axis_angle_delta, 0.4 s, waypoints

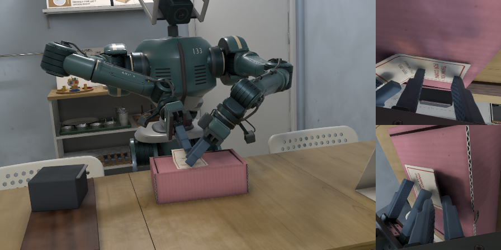R 491 -79 100, 74 13 -66, -67 4 -74, 12. L 558 -83 92, -15 -67 -73, 97 -25 3, 38. Base. Camera 1559 -310 398, -95 21 -21, 23 97 -6

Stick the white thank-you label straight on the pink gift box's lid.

right position: -0.3 0.0 0.2; rotation: 0.08 0.99 -0.08 5.5; gripper: 1.5
left position: 0.1 0.0 -1.2; rotation: 0.97 0.17 0.16 1.9; gripper: 3.8
base: 0.0 0.0 0.0
